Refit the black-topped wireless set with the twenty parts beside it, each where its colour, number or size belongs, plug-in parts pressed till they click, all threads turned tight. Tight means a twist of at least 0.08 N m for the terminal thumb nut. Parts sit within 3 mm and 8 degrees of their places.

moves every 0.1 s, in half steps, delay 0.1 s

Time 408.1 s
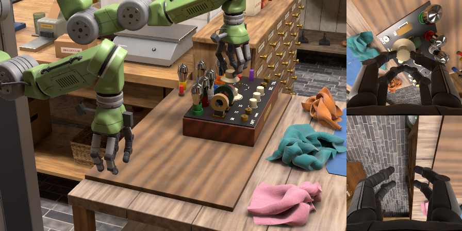C525 R467658534500600500537500593040t518472646i518528646m482528646r482472646e405620573 L551644656506600503439501579021t519517645i518479646m482495645r482504645e476604669

Re502498498 L537510628502520500500e531514554
L535522626500520500500
L535530622500520498500
L531546612502518498500
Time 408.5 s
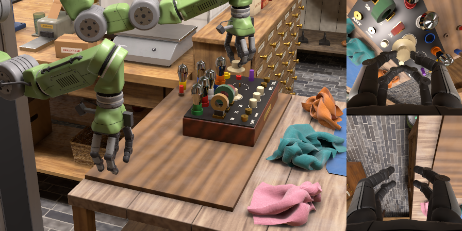C525 R467658534500600500537500593040t518472646i518528646m482528646r482472646e405620573 L559647682505600502451500587021t519517645i518479646m482495645r482504645e482607681

L526558598502516498500
L518566569502510498500
L510568543500506498500
L503558518
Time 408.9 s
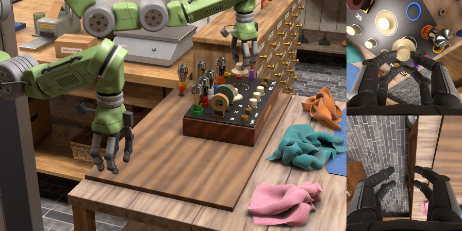C525 R467658535500600500537500593040t518472646i518528646m482528646r482472646e405620573 L564660700505600502459500591021t519517645i518479646m482495645r482504645e485613689

L500544504t500465479
L498522498502500498500
hold
hold
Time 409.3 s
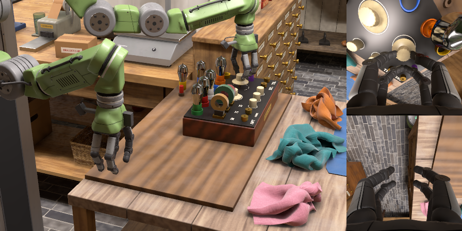C525 R467658534500600500537500593040t518472646i518528646m482528646r482472646e405620573 L565668702506600502460500592021t519517645i518479646m482495645r482504645e485616689

L496498498500500498500
hold
hold
hold
